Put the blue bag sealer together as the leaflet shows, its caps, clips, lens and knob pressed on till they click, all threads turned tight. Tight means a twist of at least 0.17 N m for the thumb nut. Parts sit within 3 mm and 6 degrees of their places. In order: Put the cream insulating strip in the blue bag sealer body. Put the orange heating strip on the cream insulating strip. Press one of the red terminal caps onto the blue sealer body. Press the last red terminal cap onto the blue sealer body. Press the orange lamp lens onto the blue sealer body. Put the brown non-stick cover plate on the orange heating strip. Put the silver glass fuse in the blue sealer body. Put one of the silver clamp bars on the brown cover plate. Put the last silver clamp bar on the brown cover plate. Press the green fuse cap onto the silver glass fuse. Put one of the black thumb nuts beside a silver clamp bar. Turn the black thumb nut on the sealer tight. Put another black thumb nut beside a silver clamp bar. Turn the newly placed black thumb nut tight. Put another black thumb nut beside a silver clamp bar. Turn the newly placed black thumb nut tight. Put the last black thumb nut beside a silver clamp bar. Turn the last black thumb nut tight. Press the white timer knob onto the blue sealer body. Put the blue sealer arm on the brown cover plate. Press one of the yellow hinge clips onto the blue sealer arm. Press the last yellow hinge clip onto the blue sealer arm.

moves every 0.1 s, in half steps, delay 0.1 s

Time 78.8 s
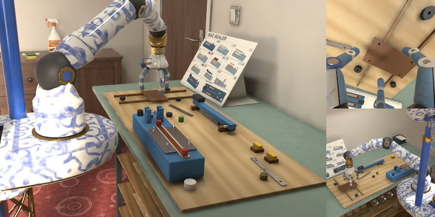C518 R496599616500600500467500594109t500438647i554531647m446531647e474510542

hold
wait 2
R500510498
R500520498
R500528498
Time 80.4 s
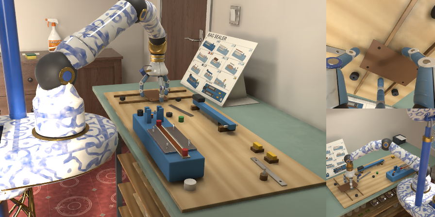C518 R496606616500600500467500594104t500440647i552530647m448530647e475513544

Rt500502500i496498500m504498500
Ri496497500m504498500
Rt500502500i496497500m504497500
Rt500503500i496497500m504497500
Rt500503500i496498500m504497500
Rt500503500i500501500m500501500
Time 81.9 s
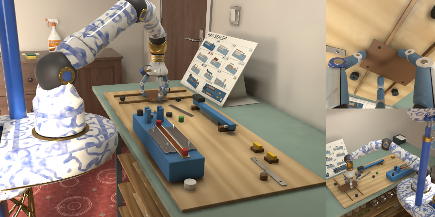C518 R496606616500600500467500594086t500455647i546527647m453527647e475513543

Rt500504499i495497500m505497500
Rt500505499i492495500m508495500
hold
Rt500506499i491494499m509495499
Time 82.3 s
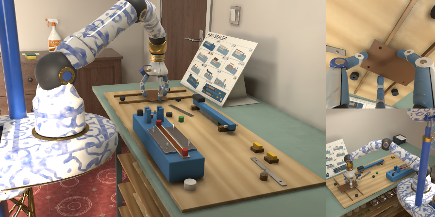C518 R496606616500600500467500594077t500460646i543525647m456524647e475513543

Rt500506499i490495499m510495499
Rt500505499i489495499m511495499
Rt500506499i487494499m512495499
Ri486494498m513494498
Rt500507498i485493498m514493498
Rt500508498i484492497m515493498
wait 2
R502492500
R502482500
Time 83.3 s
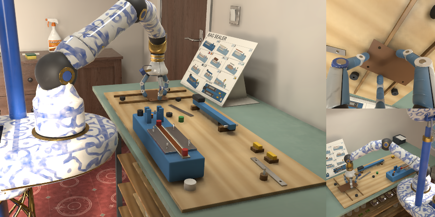C518 R496606616500600500467500594075t500462646i543523647m457523647e475512543

R500472500
R498470500
R500480500
hold
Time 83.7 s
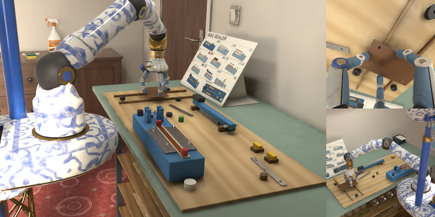C518 R496600616500600500467500594074t500462646i543523646m456523647e474510542

hold
hold
hold
R501486494500504500500
R502474484500510500500
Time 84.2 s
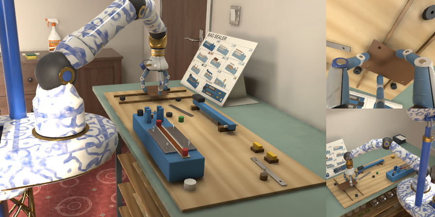C518 R496599615500600500468500595074t500462646i543523646m456523647e474510542

R503466463500524500500
R502466443500538500500
R505464421500554500500
R509462404500566500500
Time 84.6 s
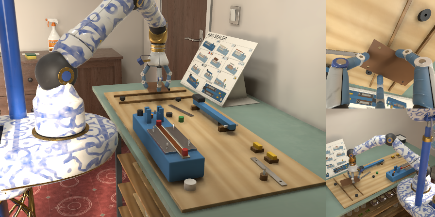C518 R496592604500600500493500600074t500462646i543522646m456523647e472499533

R509462394498574500500
R511464387498578502500
R508466386498578502500
R508468382498578500500
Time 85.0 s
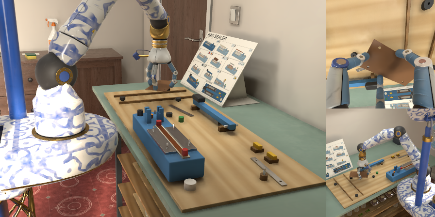C518 R498585582500600501546499589074t500462646i543522646m456523647e465484518

R508468382498580500500
R510468384498580500500
R510470384498580502500
R508472384498580502500
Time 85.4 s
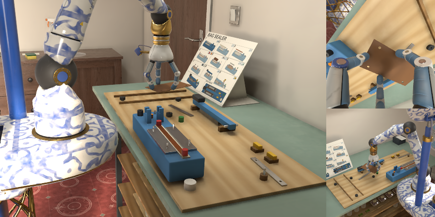C518 R500579558500600501587499550074t500462646i543522646m456523647e453475505

R508472384498580500500
R510472382498582500500
R510472382498580500500
R508476382498580502500
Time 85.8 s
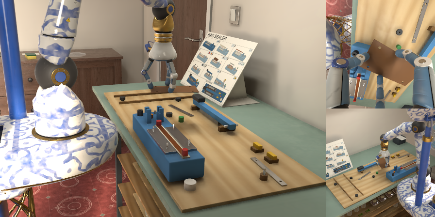C518 R502573533501600501600499495074t500462646i543522646m456523647e442470494

R508480382498582502500
R508484382498582500500
R509488380496582501500
R507496380496582501500
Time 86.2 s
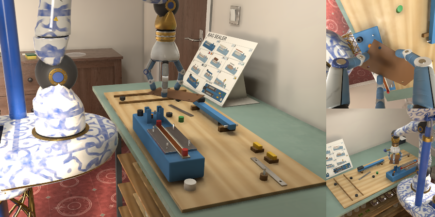C518 R503570509500600501580500440074t500462646i543521646m456523647e434469488

R506510386498578500500
R506522396498570500500
R507538418498556500500
R506548445496538501500
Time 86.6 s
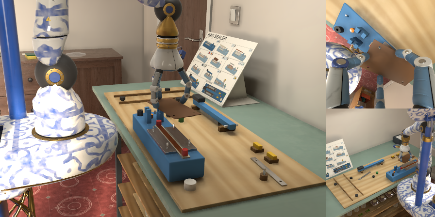C518 R504574488500600501542501409074t500462646i543521646m456523647e435469486

R502546469496522501500
R500536486498510500500
R499520496
hold
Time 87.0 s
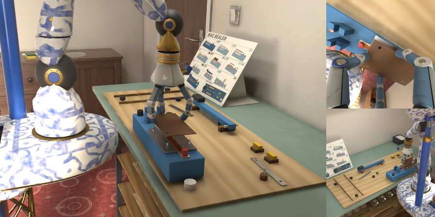C518 R504582484500600500532500405074t500462646i543521646m456523647e440470486

hold
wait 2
R500506500500500498500
R500516500
R500520500500498498500
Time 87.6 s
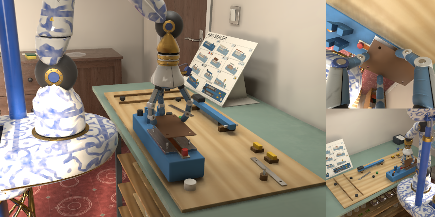C518 R504583484501600500532500405074t500462646i543521646m456523647e441470486

R500520498502498498500
R500516498
R500514500500500498500
R500514500
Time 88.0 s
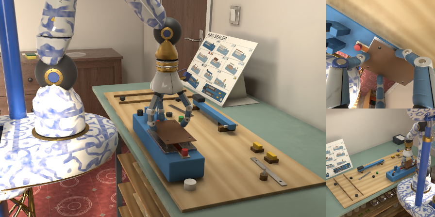C518 R504587484502600501533500406074t500462646i543521646m456523647e443470487

R500516500
R500516500
R500516500
R500510500
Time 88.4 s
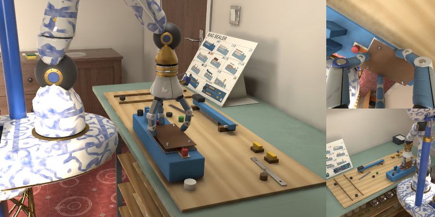C518 R504590484502600500533500406074t500462646i543521646m456523647e446471487

R500504500
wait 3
Rt500506499i486495498m514494498
Rt500497500i493499499m508498499
Rt500488501i500503500m501502500
Rt500485501i503505500m498504500
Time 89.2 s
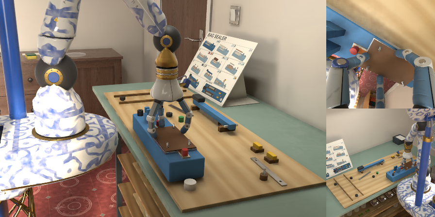C518 R504591484502600500533500406074t500462646i543521646m456523647e446471487

Ri503506500
Rt500494500i503504500m497504500
Rt500496500i502501500m498502500
Rt500496500i501500500m499500500
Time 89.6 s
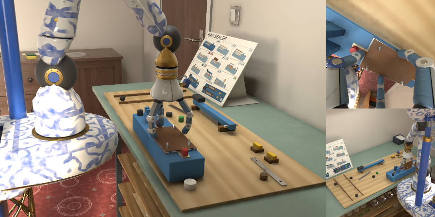C518 R504591483502600500533500406088t500450647i546527646m454527647e446471487

R500498500t500495500
R501498496
R501496494t500494499
R501496494
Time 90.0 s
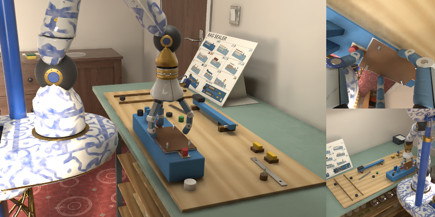C518 R505591483502600500533500406091t500447647i546527646m453527647e446471487

R501496496m501500500
R502498498
Rt500501500
Rt500503501
hold
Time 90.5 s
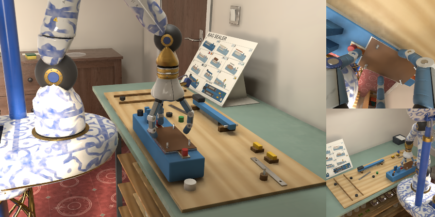C518 R505591482502600500533500406092t500444646i546527646m454527647e446471487

hold
R500488500
R500476500
R500460500
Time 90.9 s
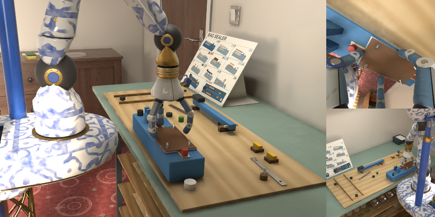C518 R505589482502600500533500406090t500447647i546527646m454527647e444470487

R500452500
R500446500500500502500
R500448498501500504500
R502466500
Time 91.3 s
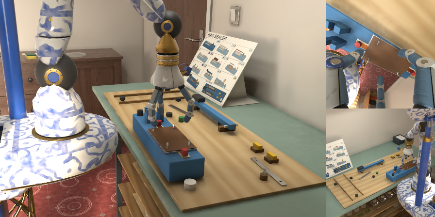C518 R505579482502600500533500406090t500447647i546527646m454527647e437469486

R502488500498500502500
R502500500498500502500
R500500500
hold
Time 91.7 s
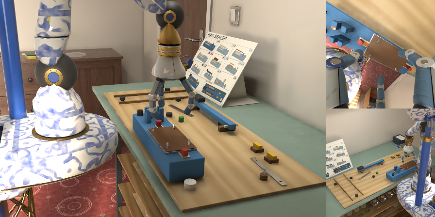C518 R505576482500600500533500406090t500447647i546527646m454527647e437469486

hold
B500499500
B501492500
B502481500
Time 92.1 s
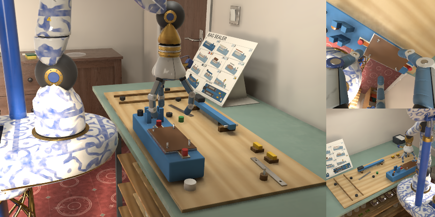C518 R505576482500600500533500406090t500447647i546527646m454527647e437469485

B502474500
B502476500
B501487500
hold
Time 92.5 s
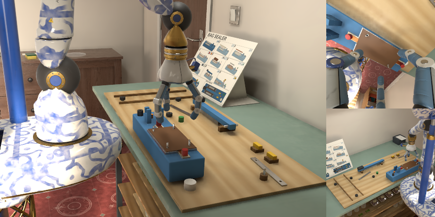C518 R509576473500600500533500406090t500447647i546527646m454527647e441469477

hold
hold
hold
hold
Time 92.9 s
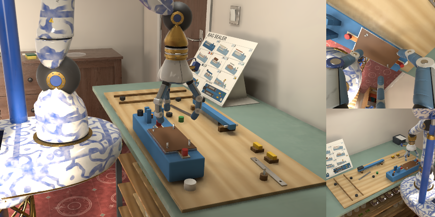C518 R509576473500600500533500406090t500447647i546527646m454527647e441469477

hold
hold
R500494500
R500488500t500502500i497498500m502498500
R504482497t500508500i492496500m507496500
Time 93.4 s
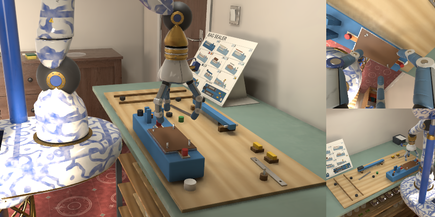C518 R509575473500600500533500406090t500447647i546527646m454527647e440469477

R511482494t500511500i489494500m510494500
R523490491t500512500i489494500m510494500
R535500487500498500500t500512500i490494500m510494500
R546508481t500512500i490494500m510494500
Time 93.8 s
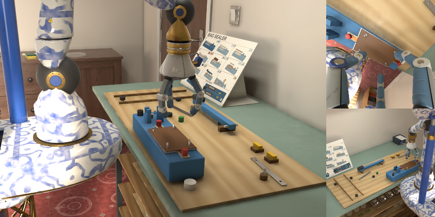C518 R512573472500600500533500406067t500459647i535521646m464521647e443469477

R552514479500498500500t500513500i490494500m511494500
R554518478500498500500t500513500i490494500m511494500
R556518478500496500500t500513500i490494500m511494500
R557518476t500506500i490494500m511494500
